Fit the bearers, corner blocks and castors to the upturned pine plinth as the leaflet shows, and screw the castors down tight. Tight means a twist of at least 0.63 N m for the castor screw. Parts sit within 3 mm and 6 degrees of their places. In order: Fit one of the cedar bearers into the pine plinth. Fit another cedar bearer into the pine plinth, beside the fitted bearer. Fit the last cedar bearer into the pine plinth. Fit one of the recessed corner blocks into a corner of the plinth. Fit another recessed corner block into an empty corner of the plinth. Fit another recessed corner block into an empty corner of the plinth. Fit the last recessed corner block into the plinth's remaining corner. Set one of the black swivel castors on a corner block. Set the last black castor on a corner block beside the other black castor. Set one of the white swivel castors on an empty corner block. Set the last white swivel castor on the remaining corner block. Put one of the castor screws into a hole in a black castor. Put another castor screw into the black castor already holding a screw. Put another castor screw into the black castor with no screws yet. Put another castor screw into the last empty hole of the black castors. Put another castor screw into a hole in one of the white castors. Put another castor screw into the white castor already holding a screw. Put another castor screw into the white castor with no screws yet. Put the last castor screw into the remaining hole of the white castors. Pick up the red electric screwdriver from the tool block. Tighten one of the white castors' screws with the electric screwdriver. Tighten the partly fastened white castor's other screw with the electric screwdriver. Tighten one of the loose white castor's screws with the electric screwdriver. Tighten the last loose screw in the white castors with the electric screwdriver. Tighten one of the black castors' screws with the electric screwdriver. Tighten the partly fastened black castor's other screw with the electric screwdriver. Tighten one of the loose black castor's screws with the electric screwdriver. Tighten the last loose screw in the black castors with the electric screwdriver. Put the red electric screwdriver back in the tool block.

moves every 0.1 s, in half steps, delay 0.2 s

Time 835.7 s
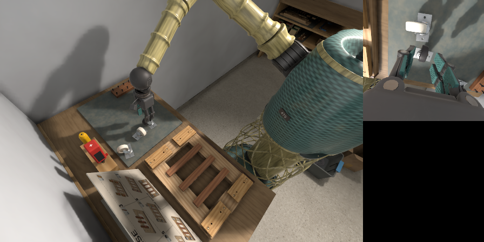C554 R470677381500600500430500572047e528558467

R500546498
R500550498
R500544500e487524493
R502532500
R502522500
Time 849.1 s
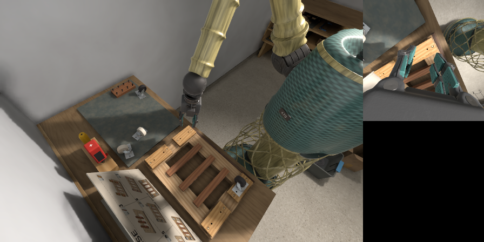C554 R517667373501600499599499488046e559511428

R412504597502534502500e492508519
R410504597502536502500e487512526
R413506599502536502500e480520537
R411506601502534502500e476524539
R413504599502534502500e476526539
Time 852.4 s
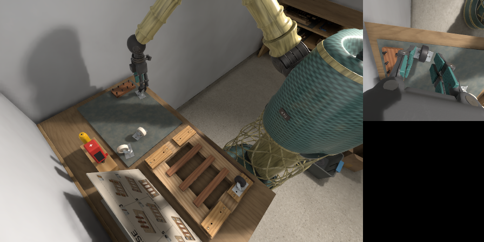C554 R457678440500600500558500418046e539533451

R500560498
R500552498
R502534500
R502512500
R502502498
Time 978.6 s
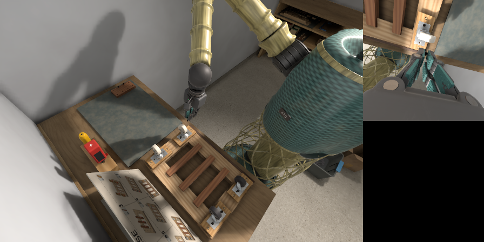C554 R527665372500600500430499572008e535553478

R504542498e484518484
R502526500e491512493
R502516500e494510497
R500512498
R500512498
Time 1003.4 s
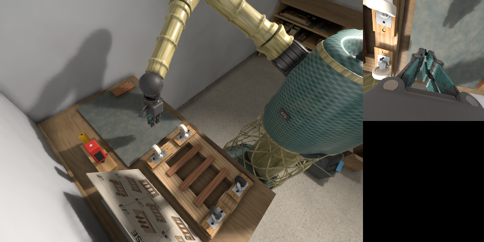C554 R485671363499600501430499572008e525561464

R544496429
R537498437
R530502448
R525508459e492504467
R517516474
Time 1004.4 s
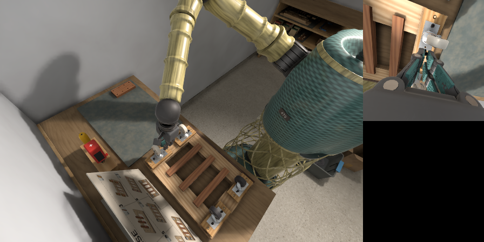C554 R499676340500600500430500572008e521560443

R500512500
R500510500500502500500
R500506500
R500506500
hold
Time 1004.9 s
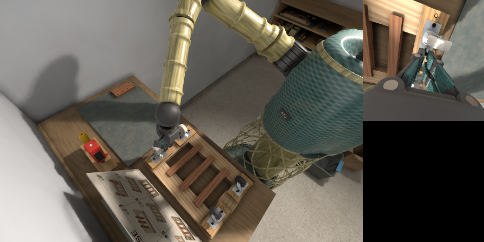C554 R498679341500600500431500572008e520561443

hold
hold
R502500500
hold
hold
R500500498
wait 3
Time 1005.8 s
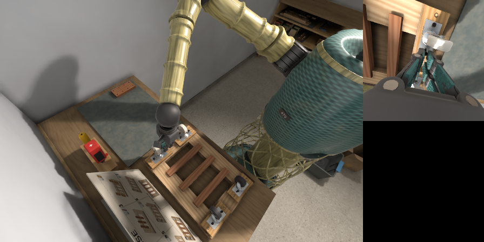C554 R498680341500600500431500572008e520561442

hold
hold
R500500502
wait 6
R500502500
R500506500498498500500
R500508500
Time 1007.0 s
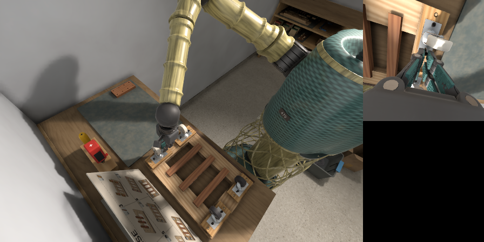C554 R498680341500600500431500572008e520561442

R500510500
R500510500e496510502
R502510500
R502510500
R500510500
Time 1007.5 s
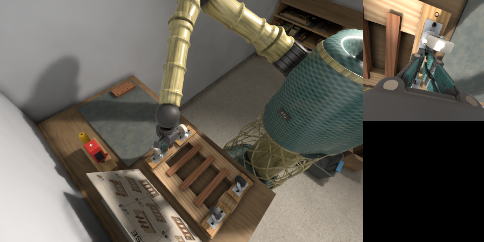C554 R498682341500600499430500572008e519563443

R500510500
R500508500
R500506500
hold
hold
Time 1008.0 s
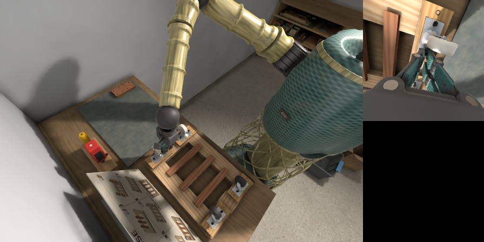C554 R498685341500600499430500572008e519564442

hold
R502500500500500500512
hold
hold
hold
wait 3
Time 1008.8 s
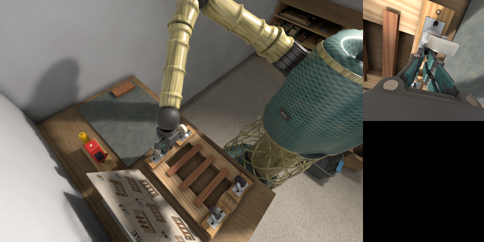C554 R498685341500600499430500572020e519564442

hold
R500492498
R500480498
R500458500e508484515
R502432500e515474522
R494408499500500500503e521464522
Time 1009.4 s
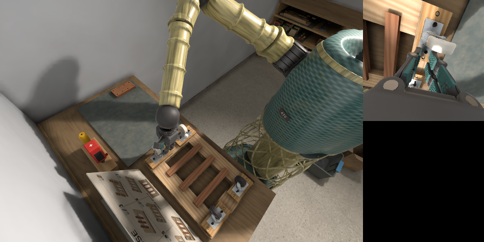C554 R498681341500600499430500572020e520562443

R477392495e522460518
R454392483500498500508e515470504
R425410476e504486483
R400432469502500500508e494502464
R387450467502500500500e486514449
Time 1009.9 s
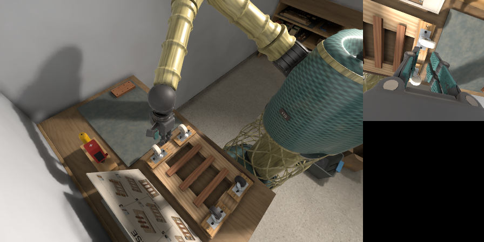C554 R489654338499600499430501571029e524554446

R383458465500498500509e483520440
R381462463e482526434
R381462463500500502508e481530426
R381462463502500502500e484534415
R387466467502500502507e486538411
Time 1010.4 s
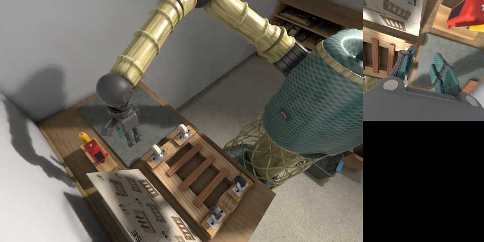C554 R458642329501600499429501571051e520560430

R396470468e490542409
R414482474500498504503
R442500483
R465510490
R485516496
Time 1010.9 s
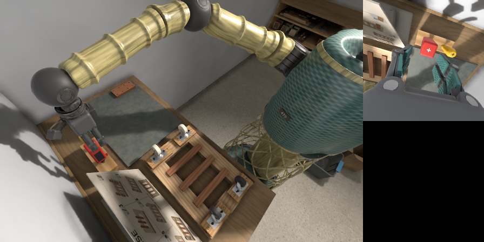C554 R434636322501600500428501570061e517570408

R498516498
R500512500
R500508500
hold
R500502500
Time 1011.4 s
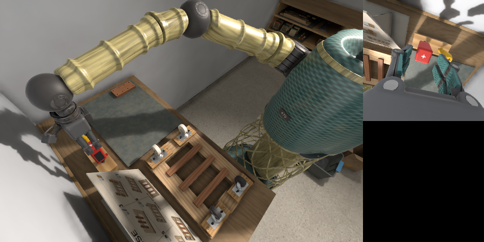C554 R432639321500600500428500570061e517572406

hold
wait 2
R500510498
R500522498500502500500
R500540498
R500552500e491526505
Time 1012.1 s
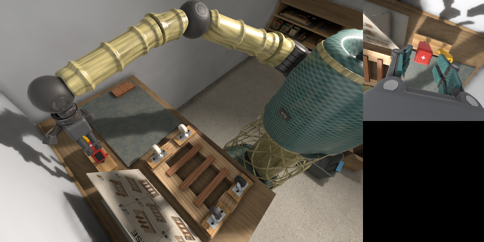C554 R431643321500600500429500571061e516573406

R500554500
R500546500
R502532500
R502522500
R500512500
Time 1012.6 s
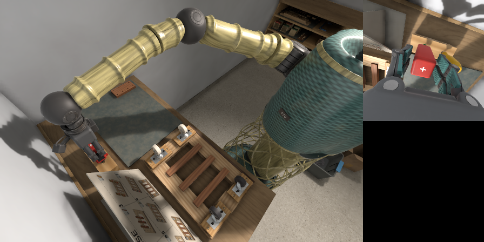C554 R431654321500600500429500570061e515579407

hold
hold
R502498500500500500460
R502498500500500500460
R500500500500500500460
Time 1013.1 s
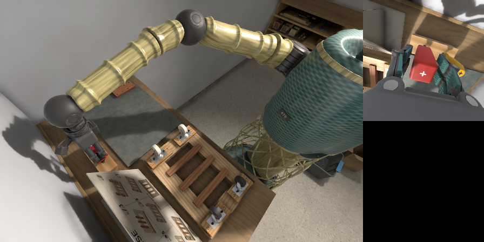C554 R431656321500600500429500570058e514579407

R500500500500500500460
hold
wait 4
R500490500
R500476500
R502450500
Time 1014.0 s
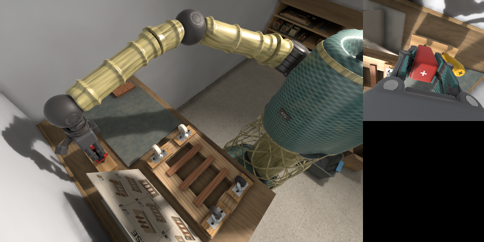C554 R431655321500600500429500570042e514579407

R504426500e508472501
R512402501e513458505
R529402503e516446516
R565436507e516440549
R598476513500502500500e515442575
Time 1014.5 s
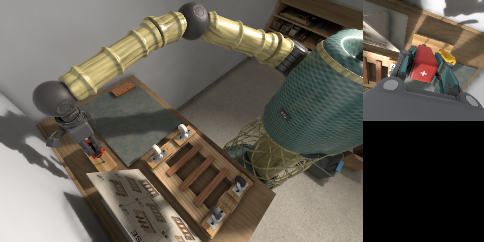C554 R433639321499600500429500570042e517569409

R615500517e517444581
R619504517500502498500e519450574
R620504512e519456562
R620506512e521460556
R610506514500502498500e519468546
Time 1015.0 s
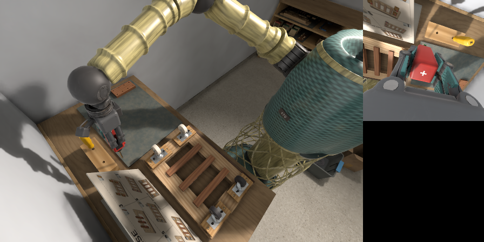C554 R459634325498600500430499571042e522555428

R592506512e516474534
R567510508e511484523
R543512503
R522514501
R506512499
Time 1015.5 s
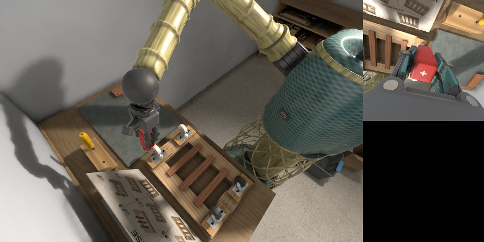C554 R483637328499600500431499572042e526548437

R500512500
R500508500
R502504500
R502500500
hold
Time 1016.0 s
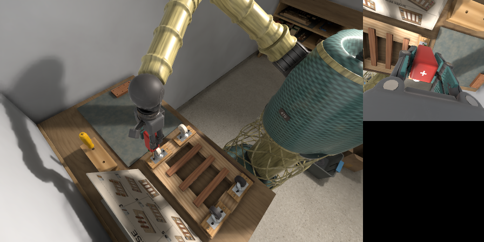C554 R485640328499600500431500572042e526549436

hold
hold
R502502500
R502504500
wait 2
R502498500
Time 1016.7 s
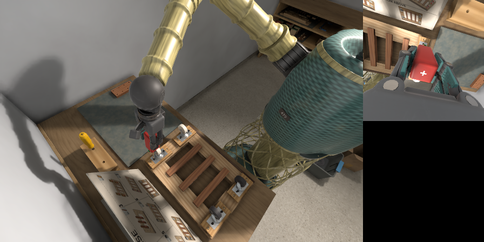C554 R485641328499600500431499572042e526549436

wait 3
R502500500
R502506500
R500510500
R500512498
R500514498
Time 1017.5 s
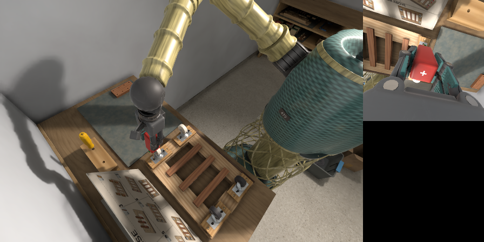C554 R485643328499600500431500572042e525550436

hold
R500516500
hold
hold
hold
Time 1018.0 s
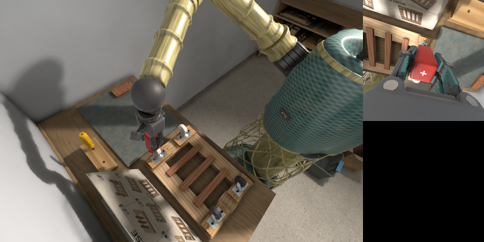C554 R485643328499600500430499571042e525550436

hold
hold
hold
hold
hold
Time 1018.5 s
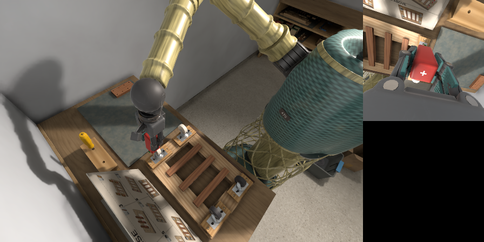C554 R485643328499600500429499571042e525550435

R500516502
R500516502
hold
hold
hold
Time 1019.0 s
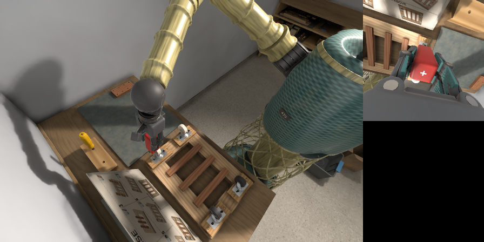C554 R485643328499600500429499570042e525550436

hold
hold
hold
hold
R500512500
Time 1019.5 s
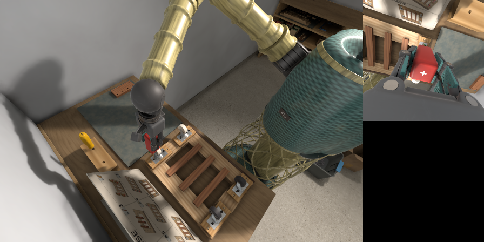C554 R485644328499600500429499571042e525550436

R500514500
R500516502
hold
hold
R500516502
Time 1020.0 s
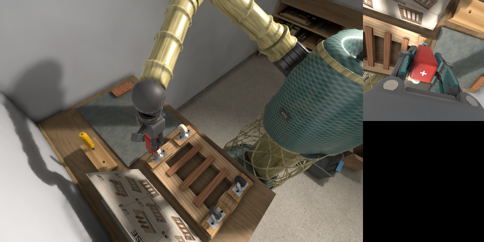C554 R485644328499600500429499571042e525550435

hold
R500516502
R498516502
hold
R500516502
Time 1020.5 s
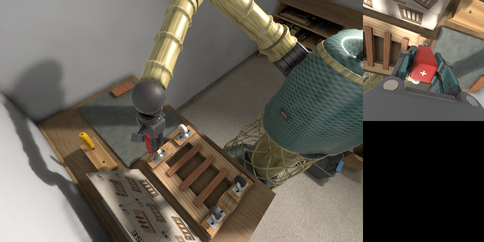C554 R485645328499600500429499570042e525550435

hold
R500516502
hold
R500516502
hold
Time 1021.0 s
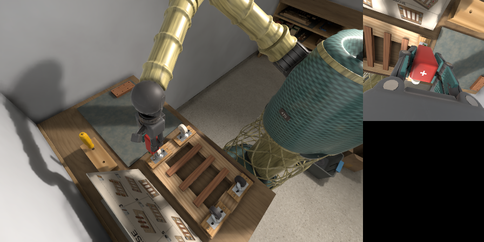C554 R485645328499600500429499570042e525550435

R500516502
hold
R500516502
hold
R500516502
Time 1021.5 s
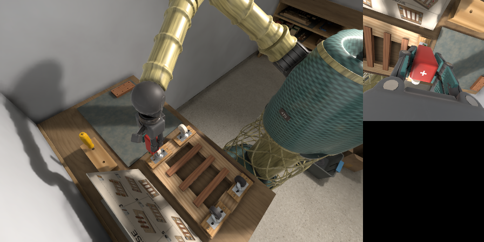C554 R485645328499600500429499571042e525551435

hold
hold
R500518502
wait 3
R500516500
hold
hold
R500518500
hold
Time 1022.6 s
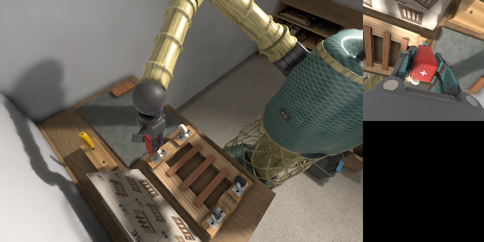C554 R485646328498600500428499570043e525551435

hold
R498510500
R500502500500506498500
R500500500500498498500
R500498500500490500500
R500494500500490500500
R500492500
R502492500
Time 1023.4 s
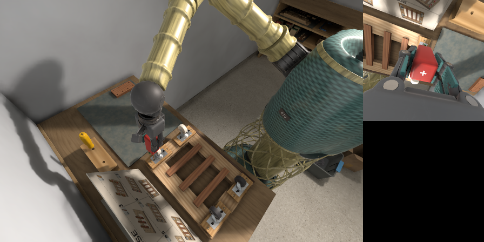C554 R485645328499600500425499567042e525551436

hold
hold
R500498500
R500496500
R500484500
R502468500e505492506
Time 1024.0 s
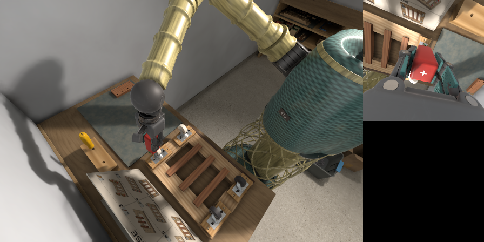C554 R485645328499600500425500566042e525550436

R506440503e512482513
R509418507500502500500e520470518
R518410516500504500500e525462525
R529420525500506500500e528462533
R534446532500508500500
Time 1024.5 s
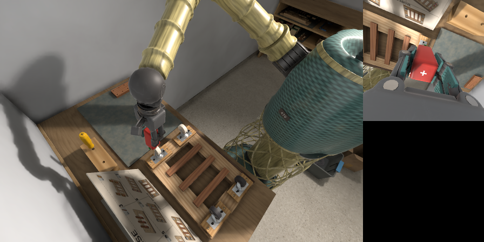C554 R486631329499600500425500567042e529544440

R536478534500508498500
R529528529500508498500
R523568522e492518519
R513580511e483528508
R504564504500502500500e484522498
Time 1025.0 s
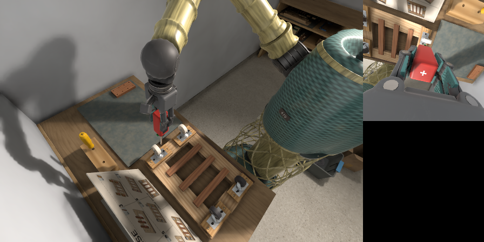C554 R495626337499600499430500572042e532541448

R502538500
R502520500500500500500
R502510500
R500508500
R500504500
